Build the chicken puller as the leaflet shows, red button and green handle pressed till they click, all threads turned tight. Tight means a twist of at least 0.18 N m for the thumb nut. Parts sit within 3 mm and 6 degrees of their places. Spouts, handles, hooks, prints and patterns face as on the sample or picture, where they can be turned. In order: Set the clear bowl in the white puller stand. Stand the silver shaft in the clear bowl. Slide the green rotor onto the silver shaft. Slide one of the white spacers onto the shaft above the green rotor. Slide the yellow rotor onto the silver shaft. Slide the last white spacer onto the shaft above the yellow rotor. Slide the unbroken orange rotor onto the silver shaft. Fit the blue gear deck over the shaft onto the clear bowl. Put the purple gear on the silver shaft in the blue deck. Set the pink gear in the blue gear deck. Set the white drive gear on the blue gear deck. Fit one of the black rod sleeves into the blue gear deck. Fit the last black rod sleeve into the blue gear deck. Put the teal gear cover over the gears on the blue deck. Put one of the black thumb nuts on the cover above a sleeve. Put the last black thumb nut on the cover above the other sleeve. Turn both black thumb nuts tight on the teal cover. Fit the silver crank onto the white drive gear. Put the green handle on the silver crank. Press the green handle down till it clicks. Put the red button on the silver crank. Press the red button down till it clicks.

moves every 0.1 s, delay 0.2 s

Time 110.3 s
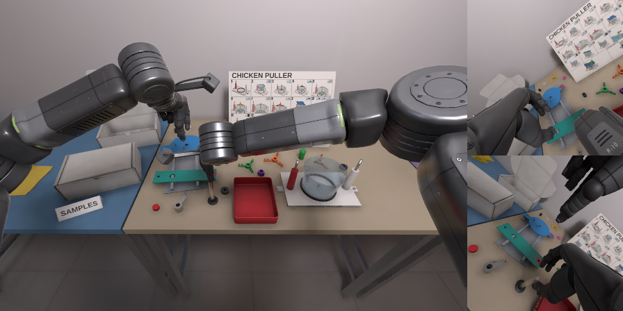C540 R483602349499600505474495597029t515525624i524568625m506568625r490540566l479540559e565530306 L467573361500600505509505401029t515475624i524431625m506431625r490460566l479460560e401552304

R501499499
hold
hold
R502499499
R503499499
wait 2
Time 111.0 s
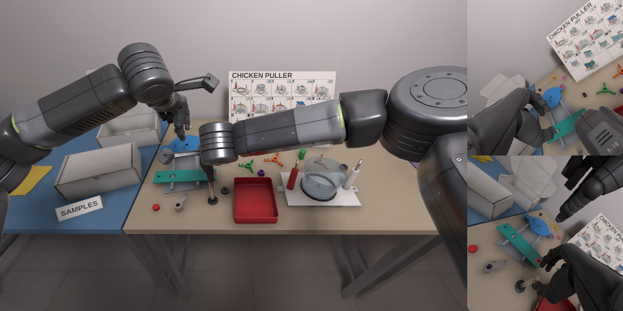C540 R484602349499600505475495597029t515525624i524568625m506568625r490540566l479540559e565530306 L467573361500600505509505401029t515475624i524431625m506431625r490460566l479460560e401552304

hold
R501502498500506500500
R501506498500512500500
R500510498500515501500
